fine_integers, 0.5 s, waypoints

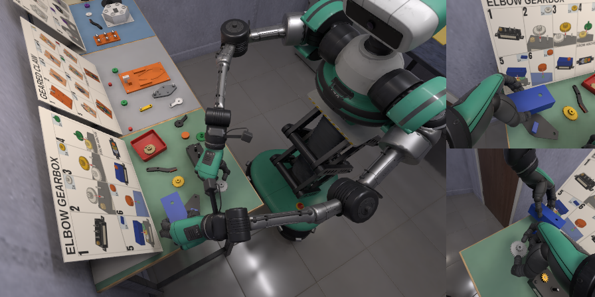R 578 61 53, -17 31 -94, 87 50 0, 20, tips 17 22 107, 17 69 108, 6 45 63, -10 42 56, -22 42 51. L 733 104 81, 0 -56 -83, -100 0 0, 47, tips 15 -15 124, 23 -77 126, 7 -77 125, -10 -43 55, -22 -42 51. Base. Camera 753 334 795, -28 -45 -85, -88 47 5
57770,6127,5297,-14164,-24393,-2588,2030,1690,2176,10728,1715,6932,10791,646,4480,6298,-1019,4226,5617,-2194,4156,5116,73271,10391,8110,18808,-18874,5718,4689,1527,-1541,12435,2325,-7734,12552,681,-7726,12536,-984,-4282,5536,-2202,-4155,5058,0,0,0

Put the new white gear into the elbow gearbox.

58837,-3739,6101,-14223,-24272,-2653,530,1697,3015,10402,1858,5985,10424,646,4482,6289,-1014,4314,5578,-2139,4160,5148,73313,10359,8197,18814,-18879,5721,3151,2031,-6251,10631,2110,-5335,11950,569,-5424,11735,-992,-4298,5500,-2151,-4118,5094,2,-1,2
